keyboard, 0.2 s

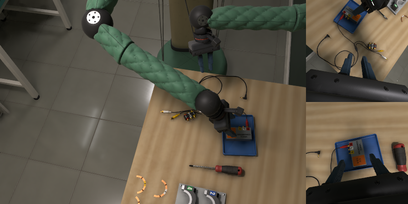R 201 1167 537, 50 87 -3, -5 0 -100, 68. L 114 1084 757, 9 87 -49, -96 -6 -28, 26. Camera 1264, -8 87 49, 100 9 0

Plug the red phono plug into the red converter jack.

R> a5 r26 w1
